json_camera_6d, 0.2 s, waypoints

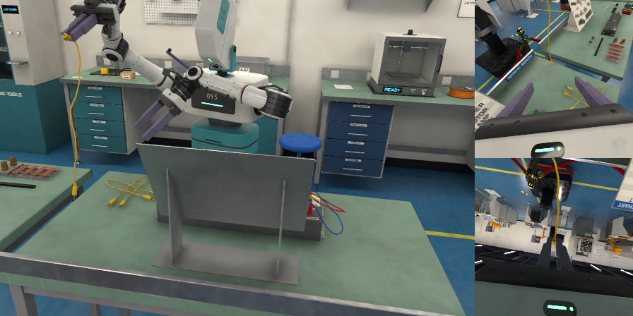R -461 -341 1063, -23 69 -69, 97 14 -18, 12. L -319 -91 1291, -70 71 -7, -46 -36 81, 108. Base. Camera 725, 3 -92 -39
{"right": {"position": [-0.461, -0.341, 1.063], "rotation": [0.025, 0.713, 0.700, 0.973, 0.142, -0.180], "gripper": 0.012}, "left": {"position": [-0.319, -0.091, 1.291], "rotation": [-0.552, -0.598, -0.581, -0.459, -0.364, 0.811], "gripper": 0.108}, "base": [0.000, 0.000, 0.000]}

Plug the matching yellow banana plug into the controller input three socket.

{"right": {"position": [-0.461, -0.341, 1.063], "rotation": [0.025, 0.713, 0.701, 0.973, 0.143, -0.180], "gripper": 0.000}, "left": {"position": [-0.319, -0.091, 1.291], "rotation": [-0.552, -0.598, -0.581, -0.458, -0.365, 0.811], "gripper": 0.108}, "base": [0.000, 0.000, 0.000]}
